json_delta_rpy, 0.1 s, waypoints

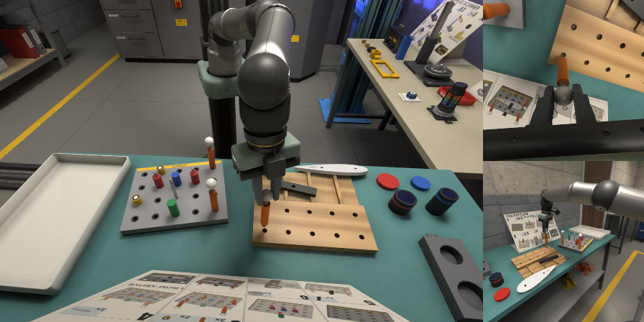R 781 -87 159, 17 2 -98, -7 100 1, 23. Base. Camera 1044 -209 538, -69 19 -70, 27 96 -1

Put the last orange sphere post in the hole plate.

{"arm": {"position": {"x": -11.3, "y": -27.6, "z": 41.9}, "rotation": {"roll": -0.5, "pitch": -0.1, "yaw": -0.8}, "grip": 0.00}}
